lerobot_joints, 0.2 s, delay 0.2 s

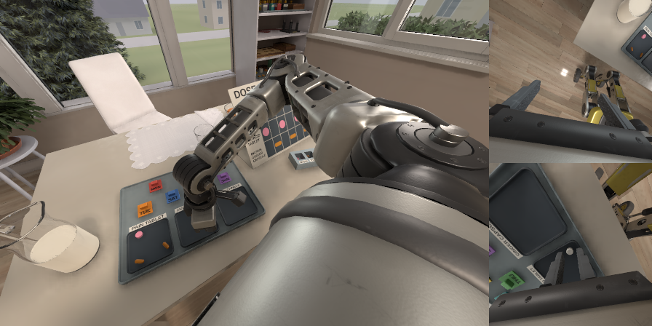R joints 89 44 -116 130 -108 70 39, 298 -145 790, 0 0 -100, -77 63 0, 25. L joints 35 127 -4 129 136 -96 28, 221 337 1107, 0 0 -100, 0 -100 0, 110. Torso joints 360. Base. Head -48 46. Camera 94 -60 1234, 47 -52 -72, -74 -67 0
{"right_j1.pos": 89.1, "right_j2.pos": 43.7, "right_j3.pos": -116.0, "right_j4.pos": 130.1, "right_j5.pos": -108.4, "right_j6.pos": 70.3, "right_j7.pos": 39.0, "right_grip.pos": 22, "left_j1.pos": 35.0, "left_j2.pos": 127.3, "left_j3.pos": -3.6, "left_j4.pos": 128.9, "left_j5.pos": 136.4, "left_j6.pos": -95.8, "left_j7.pos": 28.2, "left_grip.pos": 100, "t1.pos": 359.9, "forward.pos": 0.0, "left.pos": 0.0, "turn_left.pos": 0.0, "pan.pos": -48.1, "tilt.pos": 45.8}

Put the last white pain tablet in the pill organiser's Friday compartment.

{"right_j1.pos": 87.6, "right_j2.pos": 43.4, "right_j3.pos": -116.7, "right_j4.pos": 129.0, "right_j5.pos": -110.1, "right_j6.pos": 69.4, "right_j7.pos": 39.0, "right_grip.pos": 22, "left_j1.pos": 35.0, "left_j2.pos": 127.3, "left_j3.pos": -3.5, "left_j4.pos": 128.9, "left_j5.pos": 136.4, "left_j6.pos": -95.8, "left_j7.pos": 28.2, "left_grip.pos": 100, "t1.pos": 359.9, "forward.pos": 0.1, "left.pos": -0.1, "turn_left.pos": 0.0, "pan.pos": -48.0, "tilt.pos": 45.8}
